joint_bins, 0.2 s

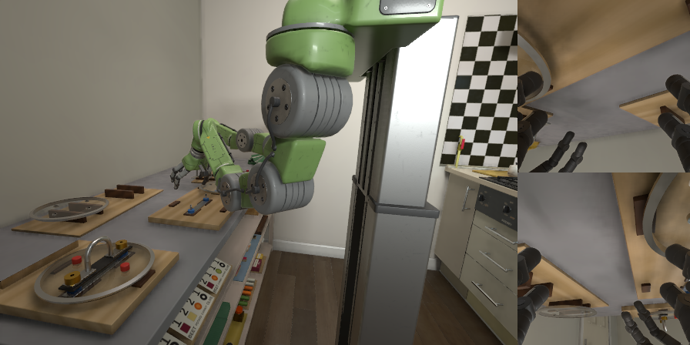R joints 37 41 42 21 103 -155 -126, 587 -403 88, 13 58 -80, -98 22 0, 101, tips 18 -59 147, 18 58 147, -18 59 147, -18 -58 147. L joints -47 21 39 63 29 -106 -50, 538 -262 88, 45 -37 -81, 63 77 0, 101, tips 19 58 147, 18 -58 147, -18 -59 147, -18 58 147. Torso joints 604. Base. Camera 77 629 344, 19 -96 -22, -98 -20 3

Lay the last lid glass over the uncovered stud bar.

128 127 129 128 129 127 128 204 128 128 128 128 128 128 128 128 128 128 128 128 127 128 128 128 128 128 128 203 128 128 128 128 128 128 128 128 128 128 128 128 128 138 133 128
